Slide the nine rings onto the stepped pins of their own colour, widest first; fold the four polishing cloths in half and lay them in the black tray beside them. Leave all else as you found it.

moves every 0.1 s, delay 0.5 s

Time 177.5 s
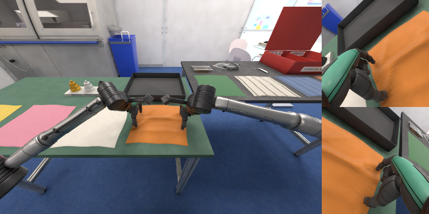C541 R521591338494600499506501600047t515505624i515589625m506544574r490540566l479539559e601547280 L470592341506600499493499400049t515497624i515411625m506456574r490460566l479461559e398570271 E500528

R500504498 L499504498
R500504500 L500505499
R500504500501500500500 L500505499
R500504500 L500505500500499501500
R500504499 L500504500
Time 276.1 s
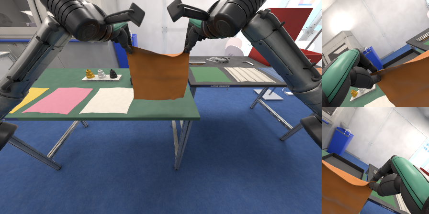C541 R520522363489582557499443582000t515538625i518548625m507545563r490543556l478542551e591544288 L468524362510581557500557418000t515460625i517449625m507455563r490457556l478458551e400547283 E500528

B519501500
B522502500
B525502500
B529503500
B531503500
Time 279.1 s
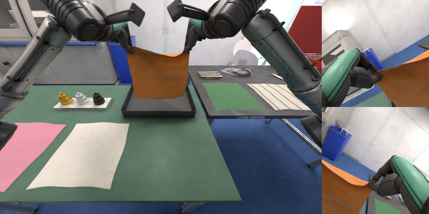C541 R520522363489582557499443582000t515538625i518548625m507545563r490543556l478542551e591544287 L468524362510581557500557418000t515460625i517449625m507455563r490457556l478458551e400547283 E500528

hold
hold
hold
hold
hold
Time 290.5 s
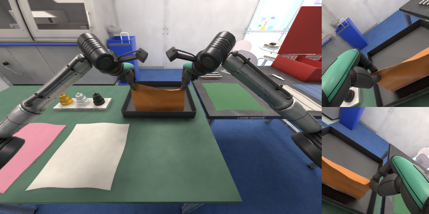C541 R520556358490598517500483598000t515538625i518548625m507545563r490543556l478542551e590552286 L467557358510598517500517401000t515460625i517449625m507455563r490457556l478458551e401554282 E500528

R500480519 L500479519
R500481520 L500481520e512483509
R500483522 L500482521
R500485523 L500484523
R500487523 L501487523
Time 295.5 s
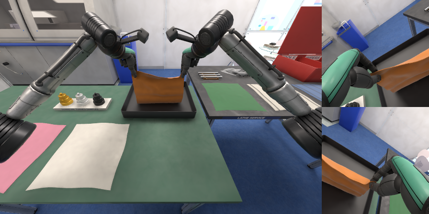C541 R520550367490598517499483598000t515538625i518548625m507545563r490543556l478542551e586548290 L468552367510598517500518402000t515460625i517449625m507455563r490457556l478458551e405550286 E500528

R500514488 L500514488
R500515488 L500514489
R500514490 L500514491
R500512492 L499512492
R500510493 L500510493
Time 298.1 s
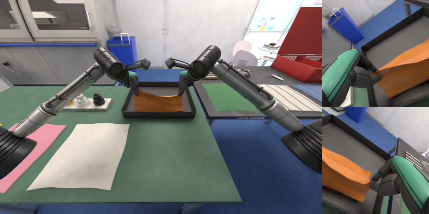C541 R520571365490599504496495600000t515538625i518548625m507545563r490543556l478542551e586556288 L467573364511599505504505400000t515460625i517449625m507455563r490457556l478458551e405558283 E500528

R500516512495499500500 L500514507494499499500
R499517511495499500500 L500515506494499500500
R499516509495499500500 L500513505495498500500
R499513507496499499500 L499511503496498500500
R499510505497499499500 L499509502497499500500
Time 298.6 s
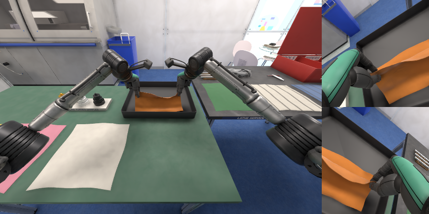C541 R519579374490599492493507600000t515538625i518548625m507545563r490543556l478542551e579555291 L467581369512599494506493400000t515460625i517449626m507455563r490457556l478458551e410558286 E500528

R500508504498499500500 L500507502498500500500
R500506503498500500500 L500505502498500500500
R500504502499500500500 L500503501
Le499497501
hold
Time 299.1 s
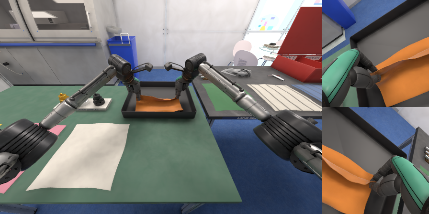C541 R519586378491598484492515598000t515538625i518548625m507545563r490543556l478542551e572555294 L467586371512598486509485402000t515460624i517449626m507455563r490457556l478458551e414559288 E500528

hold
hold
hold
hold
hold
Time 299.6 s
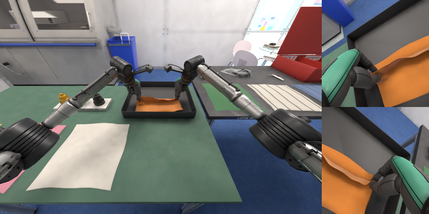C541 R519587379491598482491517598000t515538625i518548625m507545563r490543556l478542551e571554294 L467588372512598484509483402000t515460624i517449626m507455563r490457556l478458551e414558288 E500528

R500499502 L500499502
R500498504t502515494i502487494m500500502r500499501l500499501 L500498504t502486495i503515494m500500501r500500501l500500501
R500498506t501502498i499502499m500499505r500500503 L500498506t501499498i500500498m500501505r500503503l501502503
R500499508t500490500i498515501m500498510r500497507l501497505 L500498508t500512500i497484501m500502508r500503506l501503505
R500498510t501487500i498521501m500499509r500498506l501498505 L501498510t499515500i496482500m500500506r500501505l500502504
R500497511t501486500i498520500r500499504 L500498511t500516500i497484499m500500506r500500504l500501503
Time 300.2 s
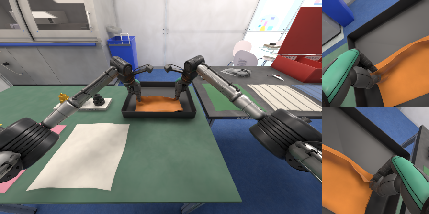C541 R519587380491598482491517598000t515538625i518548625m507545563r490543556l478542551e570554294 L467588372512598484509483402000t515460624i517449626m507455563r490457556l478458551e415558289 E500528

R500496512500500500500t500493500i499510500r500500502l500500502 L500497511t500507500i499494499m500500502r500500502
R500495512t500498500i500502500m499500501r500500502l500500502 L500494511500500500500m500500502r500500502l501500502
R500491511r500500502 L500491511m500500502r500500502
R500487509i500498500m500500501r500500502l500500502 L501486510r500500502l501500502
R500479505r500500502 L500479506i500501500r500500502l500500502
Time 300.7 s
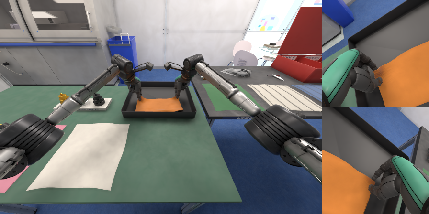C541 R519587385491598482491517598016t515526624i515569625m507544573r490541563l479539556e566552296 L467587378512598484509483402016t515475624i515431625m507456572r490460562l478461556e418556291 E500528

R500473501 L500473501
R500468494l501500501 L500468494
R500466489 L500466488
R500469485e515492499 L499469484
R500475485 L500476484
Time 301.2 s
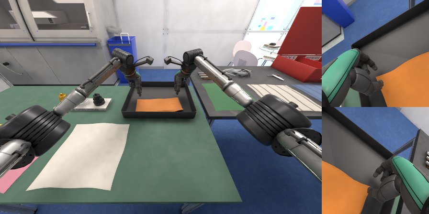C541 R519581390491598482491517598016t515525624i515569625m506543574r490541565l478539559e559545298 L467581382512598484509483402017t515475624i515431625m507456574r490460565l479461559e423551294 E500528

R500486490 L500487489
R500495496 L500495496
hold
hold
hold
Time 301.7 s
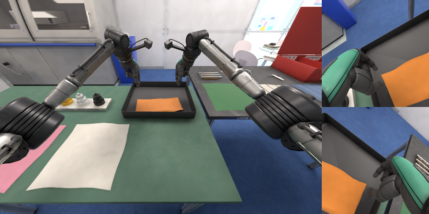C541 R519564384491598483491516598016t515525624i515569625m507544574r490541566l479539560e564540298 L467565376512598485509483402016t515475624i515432625m507456574r490460566l478461560e420546294 E500528

B497503500
B492507500
B486512500
B480517500
B474522499
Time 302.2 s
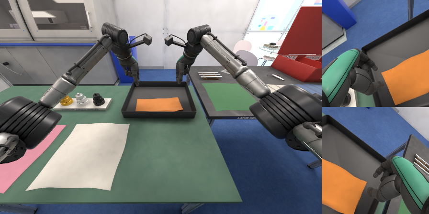C541 R519564383491598482491517598016t515525624i515569625m507544574r490541566l479539560e565540298 L467564375512598484509483402016t515475624i515432625m507456574r490460566l478461560e420546294 E500528

B470526499
B466530500
B461533500
B458536500
B456538500
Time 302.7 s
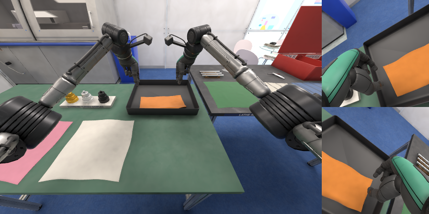C541 R519564383491598482491517598016t515525624i515569625m507544574r490541566l479539560e566540299 L467564375512598484509483402016t515475624i515432625m507456574r490460566l478461560e421546295 E500528

B454540499
B452541499
B452541499
B453540500
B454539500
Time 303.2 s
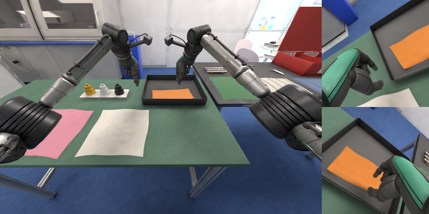C541 R519564383491598482491517598016t515525624i515569625m507544574r490541566l479539560e565540298 L467564376512598484509483402016t515475624i515432625m507456574r490460566l478461560e420546294 E500528

B456537500
B459535499
B463532499
B467528500
B472524500
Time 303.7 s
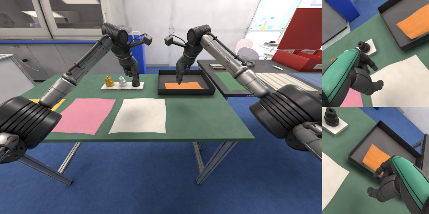C541 R519564383491598482491517598016t515525624i515569625m507544574r490541566l479539560e567540301 L467564376512598484509483402016t515475624i515432625m507456574r490460566l478461560e422546296 E500528

B477520500
B482516500
B488510500
L501500501 B495505500
hold
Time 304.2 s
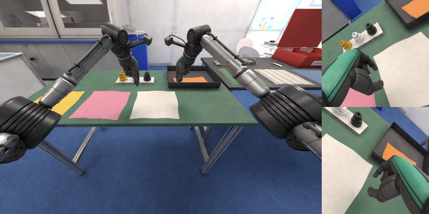C541 R519563383491598482491517598016t515525624i515569625m507544574r490541566l479539560e566540300 L467564376512598484509483402016t515475624i515432625m507456574r490460566l478461560e421546295 E500528

hold
hold
hold
hold
hold
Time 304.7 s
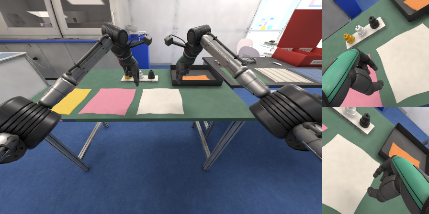C541 R519564383491598482491517598016t515525624i515569625m507544574r490541566l479539560e565540298 L467564376512598484509483402016t515475624i515432625m507456574r490460566l478461560e420546294 E500528

hold
R501502496502500500500t500496500i500504500 L500502497502500500500t500505500i500495500
R501504491505501500500t500490500i500510500 L500504492505500500500t500510500i500490500
R501507484508501500500t500485500i500515500 L501508486508501500500t500515500i500485500
R502509479511501501500t500482500i500517500 L502511482511501501500t500517500i500483500
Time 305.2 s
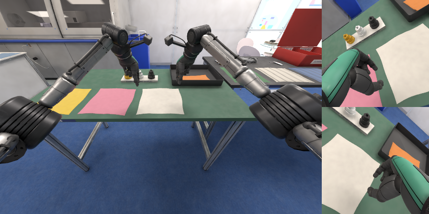C541 R519564383491598482491517598016t515525624i515569625m507544574r490541566l479539560e565540298 L467564376512598484509483402016t515475624i515432625m507456574r490460566l478461560e420546294 E500528

R502512476512501501500t500481500i500518500 L502514479512501501500t500518500i500482500
R503513474512502501500t500482500i500515500 L502514478512502501500t500518500i500485500
R502513474512502501500t500486500i500513500 L502515477512502500500t500514500i500487500
R502513474512501500500 L502515478513502500500
R502514474513501500500 L502515478513501501500
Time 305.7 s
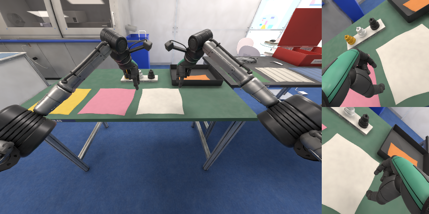C541 R520568376490599496493503600041t515508624i515586626m507544574r490541566l479539560e576548294 L468568370511599498508497400042t515492624i515414625m507456574r490460566l478461560e413553289 E500528

R502514474513501500500 L502516479512501501500
R502516475512501500500e522511477 L502518480512502501500
R502517477512501501500 L501520482513502500500
R501521480512502501500 L501522486513501500500
R501524484512502500500 L501524489512501501500e489510480
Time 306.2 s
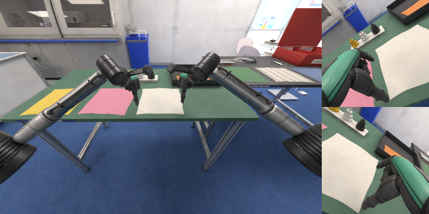C541 R521574364490598518496481598066t515492624i515601625m507544574r490541566l479539560e591560283 L469575360510598519505519402066t515508624i515398625m507456574r490460566l478461560e401563278 E500528

R501526490512501500500 L501525494512502501500
R500527494511501500500 L500525497511502501500
R499527497 L500524499506501500500
R500523500502500500500 L500521501
R501517502 L500515502
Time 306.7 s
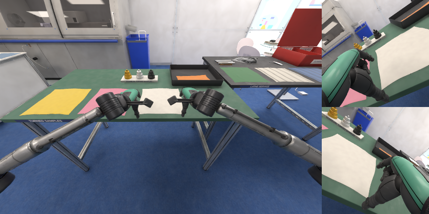C541 R522584354489591540499459591066t515492624i515602625m507544574r490541566l479539560e601567271 L470586352510591541502541409066t515508624i515398625m507456574r490460566l478461560e393570266 E500528

R500511501 L500509501
R500508500 L500507500
R500506500 L500507500
R500505500 L500506500
R500504500e501499501 L500504500
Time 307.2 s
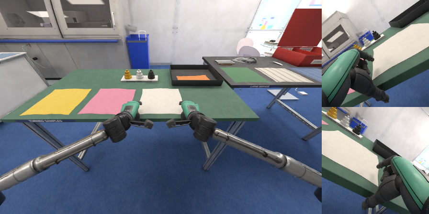C541 R522597353489586549499450587066t515492624i515602625m507544574r490541566l479539560e601573265 L470598352510586549500550413066t515508624i515398625m507456574r490460566l478461560e392574261 E500528

hold
R500500500
hold
hold
hold
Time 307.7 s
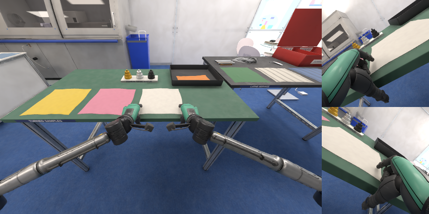C541 R522600353489586549499450587066t515492624i515602625m507544574r490541566l479539560e601574264 L470601352510586549500550413066t515508624i515398625m507456574r490460566l478461560e393575260 E500528

hold
R500500500 L500501500
R500501500
R500502499 L500502499
R500503499 L500502499
R500503500 L500502500
L500502500
R500502499 L501503499
R500502498i500498501 L501503498
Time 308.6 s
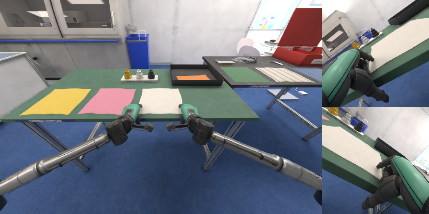C541 R522600353489586549499450587066t515492624i515602625m507544574r490541566l479539560e601574264 L470601352510586549500550413066t515508624i515398625m507456574r490460566l478461560e393576260 E500528

R500502496i500497501 L500503495500500500500
R500502493 L500502493i500503501
R500501490i500494502 L500501491i500505502
R500502489i500493502 L500501490
R500502489i500492502 L500502489i500506502
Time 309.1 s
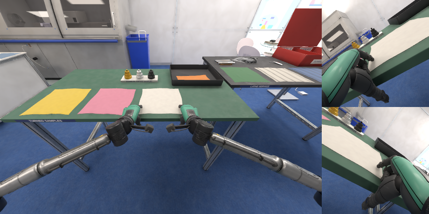C541 R522601353489586550499450587068t515492624i515605624m507544574r490541566l479539560e601574264 L470603352510586550500550413067t515508624i515396624m507456574r490460566l478461560e393576259 E500528

R500502489i500491503 L500502489
R500502489i500491503 L500502490i500507502
R500502489i500490503 L500502490i500507502
R500502489i500488503 L500502489i500508502
R499502489 L500502489
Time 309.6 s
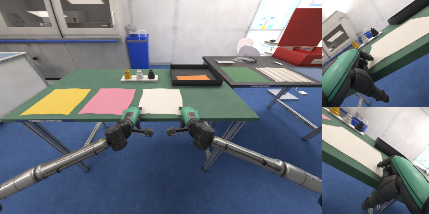C541 R522601349489586550499450587068t515492624i515606624m507544575r490541566l479539560e602574262 L470603347510586550500550414068t515508624i515395624m507456574r490460566l478461560e391577257 E500528

R499503488i500488503 L499502489i501510503
R500504488 L499502489
R500503488 L500502489i500511503
R500503489i500490503 L500502490i500512503
R500503491 L500502492
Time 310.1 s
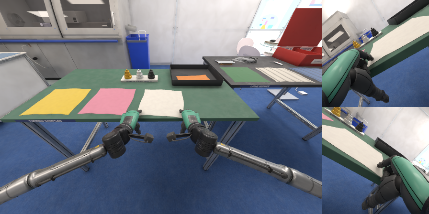C541 R522601344489586550499449586067t515492624i515604624m507544574r490541566l479539560e604574260 L470603342510586550500550414068t515508624i515395624m507456574r490460566l478461560e390577254 E500528

R500503493 L500503494i500512503
L500503496i500512503
R500503497499500500500 Li500513503
Ri500489503
Li500514504
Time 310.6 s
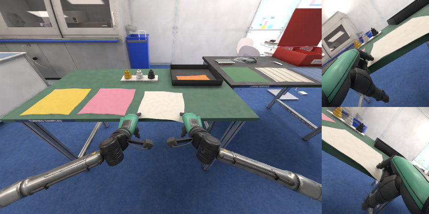C541 R522601339489586550499449586066t515492624i515602625m507544574r490541566l479539560e605574257 L470603337510586550500551414067t515508624i515396624m507456574r490460566l478461560e388577252 E500528

hold
L500500499i500514504
L499495501i500515503
Ri499488503 L498493505498500500500
L499494510
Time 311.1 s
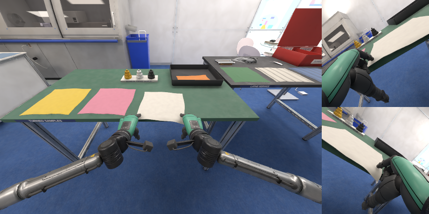C541 R522601337489586551499449586066t515492624i515602625m507544574r490541566l479539560e605574257 L470603336510586551500551414067t515508624i515396624m507456574r490460566l478461560e388577251 E500528

L499497514i500503501
L499502516499499501500i500496499
R500503500 L499507514i500490498
Ri500489502 L500508509i499489498
L499508505499500500500i499487497
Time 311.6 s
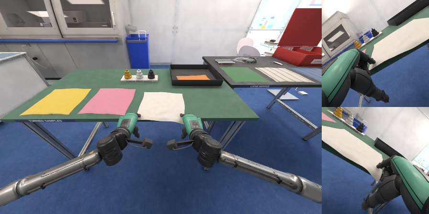C541 R522601337489586551499449586066t515492624i515602625m507544574r490541566l479539560e606574257 L470600338511586550500550413060t515508624i515411628m507456574r490460566l478461560e389576253 E500528

Li499488497
Li500491497
Ri500492501 L499502502i500495498
Ri500494501
Ri500495500
